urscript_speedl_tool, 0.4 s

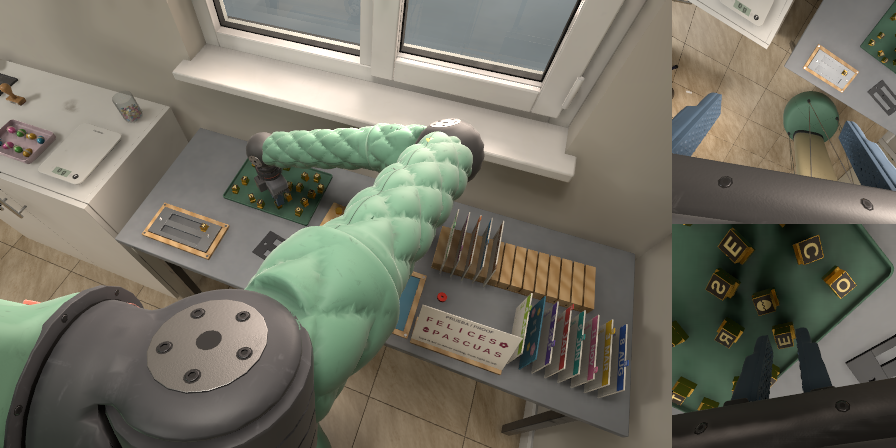R -213 977 688, 0 100 0, 53 0 -85, 23. L -717 368 683, 0 100 0, 100 0 -7, 110. Base. Camera 1783, -4 85 52, 100 4 0

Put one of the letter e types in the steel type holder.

speedl(in_tool([0.000, -0.001, 0.037, 0.00, 0.00, 0.00]), a=5) # right
rq_move(202) # right
speedl(in_tool([0.000, 0.000, 0.000, 0.00, 0.00, 0.00]), a=5) # left
rq_move(0) # left
set_base([0.000, 0.000, 0.000])
